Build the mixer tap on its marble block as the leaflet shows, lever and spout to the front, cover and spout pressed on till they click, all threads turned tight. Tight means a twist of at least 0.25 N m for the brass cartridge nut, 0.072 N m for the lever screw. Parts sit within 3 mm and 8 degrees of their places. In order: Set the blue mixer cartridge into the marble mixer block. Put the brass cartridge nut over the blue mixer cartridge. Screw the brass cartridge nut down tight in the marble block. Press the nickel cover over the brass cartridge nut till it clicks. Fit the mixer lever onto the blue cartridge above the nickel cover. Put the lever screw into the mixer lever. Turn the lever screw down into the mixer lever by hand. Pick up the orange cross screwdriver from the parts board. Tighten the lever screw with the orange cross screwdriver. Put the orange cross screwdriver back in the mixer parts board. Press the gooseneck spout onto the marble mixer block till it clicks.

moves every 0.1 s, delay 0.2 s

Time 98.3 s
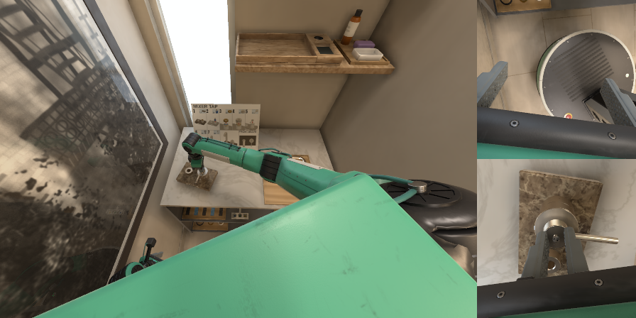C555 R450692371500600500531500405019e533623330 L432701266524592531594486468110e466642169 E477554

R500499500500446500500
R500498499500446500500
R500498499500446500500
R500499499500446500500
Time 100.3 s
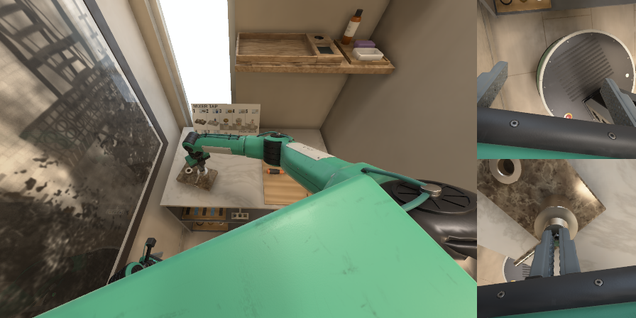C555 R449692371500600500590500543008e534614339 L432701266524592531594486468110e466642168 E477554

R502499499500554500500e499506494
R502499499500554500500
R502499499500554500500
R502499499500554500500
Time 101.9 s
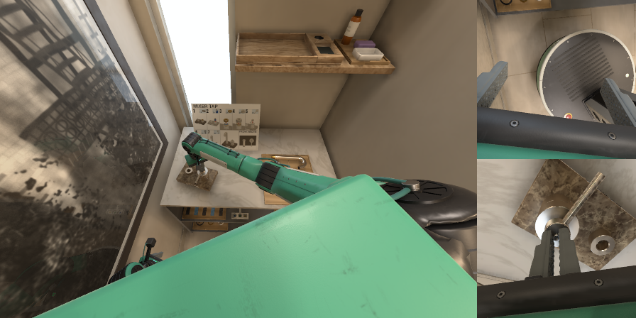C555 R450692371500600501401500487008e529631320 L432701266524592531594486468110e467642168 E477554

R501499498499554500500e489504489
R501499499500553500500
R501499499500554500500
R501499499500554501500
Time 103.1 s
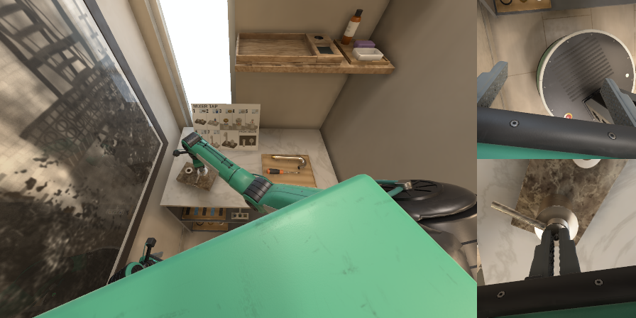C555 R450692371500600500473500596019e520635308 L432701266524592531594486468110e466642169 E477554

hold
R500499499500487500500
R500499499500465500500e509495512
R501499499500451500500
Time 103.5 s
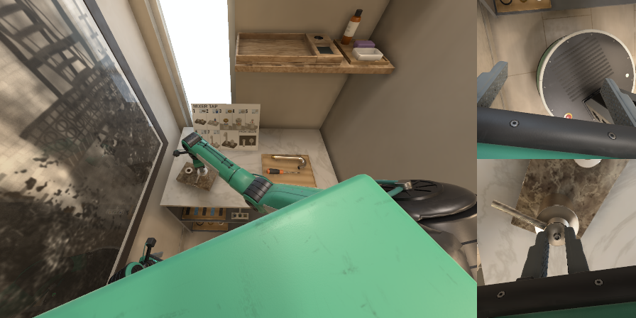C555 R450692371500600500458500591019e520635309 L432701266524592531594486468110e466642169 E477554

R502499499499447500500
R502499499499445500500
R501499499500446500500
R501499499500447500500e511492517
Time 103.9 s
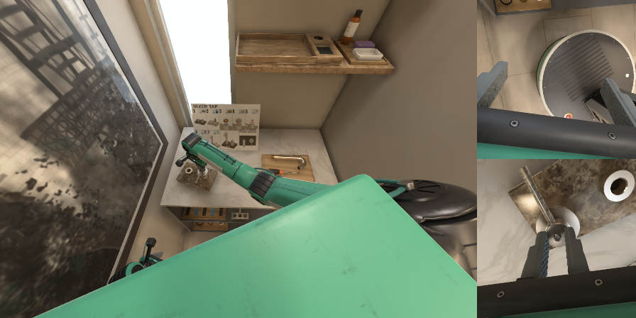C555 R450693370500600501405500531019e525633315 L432701266524592531594486468110e466642169 E477554

R501498499499445500500
R502499500499445500500
R502499500500446500500
R502499499500447500500
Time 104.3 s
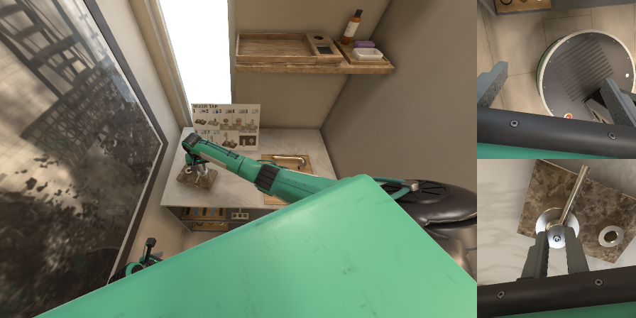C555 R450692370500600501414500450019e530630322 L432701266524592531594486468110e466642169 E477554

R501499500499446500500
R501499500499446500500
R501499500500446500500
R501499500500446500500
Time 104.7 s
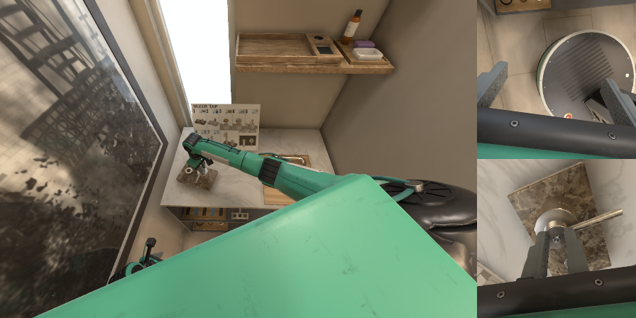C555 R450692371500600500469500405019e532626327 L432701266524592531594486468110e466642169 E477554

R500498500500446500500
R500499500500445500500
R500499500500445500500e500487512
R501499500500446499500
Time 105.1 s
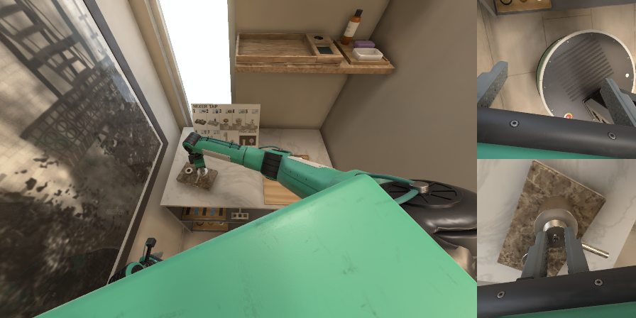C555 R450692371500600500559500419019e534622332 L432701266524592531594486468110e466642169 E477554

R500498500500446500500
R500499499500447500500
R500499499500447500500
R500499499500446500500
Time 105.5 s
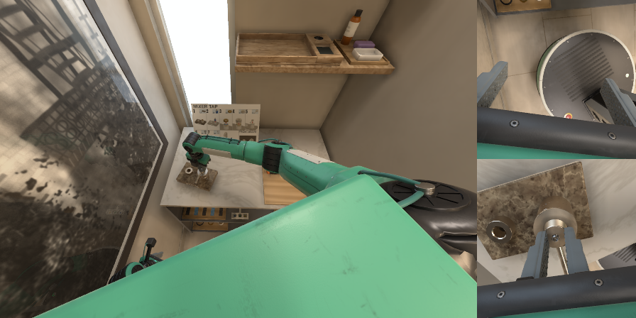C555 R450693371500600501599500489019e534617336 L432701266524592531594486468110e466642169 E477554

R499498500500445500500
R500499499500446500500
R500499499500446500500
R500499498499458500500
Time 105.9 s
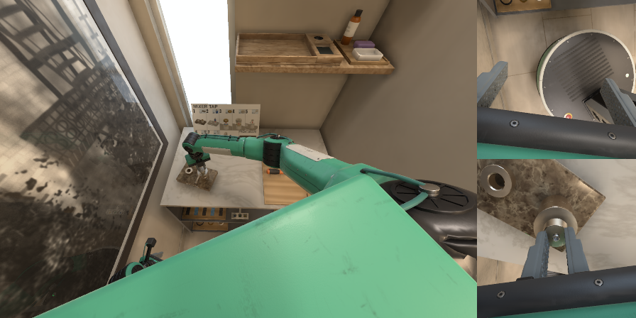C555 R450693371500600501575500567019e534613339 L432701266524592531594486468110e466642169 E477554

R500498499500480500500
R500498499500496500481
hold
R501499499500500500500
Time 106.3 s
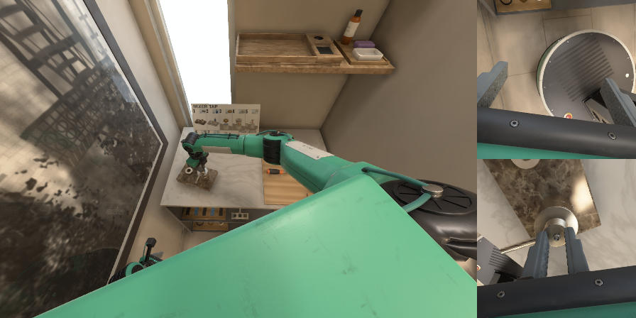C555 R449692371500600500553500585009e534611340 L432701266524592531594486468110e466642169 E477554

hold
R501499499500513500500e498499501
R501499499500535500500
R501499500500549500500
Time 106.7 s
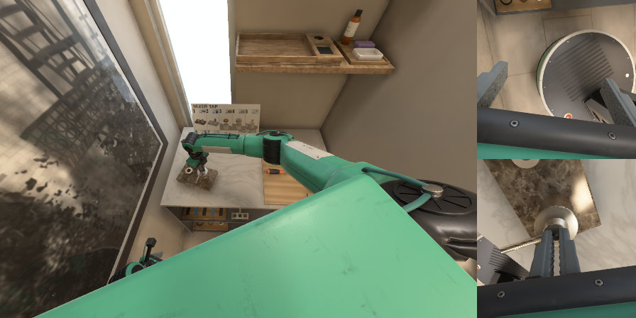C555 R449692371500600500566500575008e534611340 L432701266524592531594486468110e466642169 E477554

R501499500500553500500
R501499500501554500500
R502499500501555500500
R502499500501554501500
